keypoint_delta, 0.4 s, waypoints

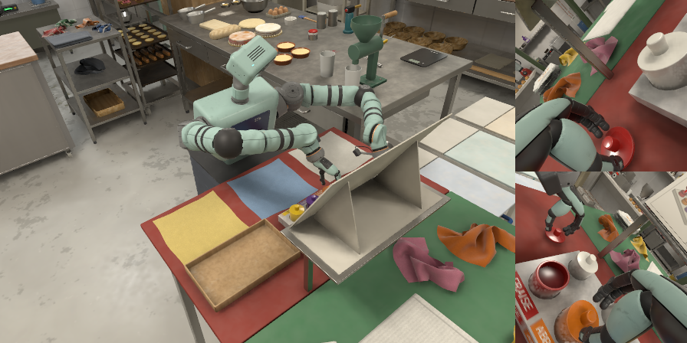R 191 898 1030, 0 100 1, 78 0 -63, 34, tips 12 16 105, 20 63 105, 5 63 105. L 400 958 1069, 0 100 -1, -45 1 89, 34, tips 13 -16 105, 20 -63 106, 6 -63 105. Base. Camera 1828, -4 62 78, 100 7 0

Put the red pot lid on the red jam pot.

R462473495501500500496499495t500500500i500499500m500500500 L500500500498500504502500496t500500500i500500500m500501500 B500500500
